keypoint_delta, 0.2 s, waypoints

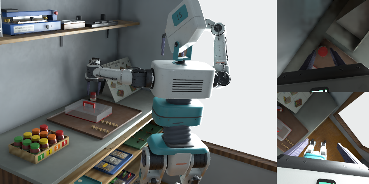R 263 401 1979, 0 100 0, 98 0 19, 128. L -278 754 2060, -7 97 23, 96 0 29, 62. Base. Camera 1679, 3 33 94, 100 -8 0

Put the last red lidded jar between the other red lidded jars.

L500500500462500488538500512 B500500500
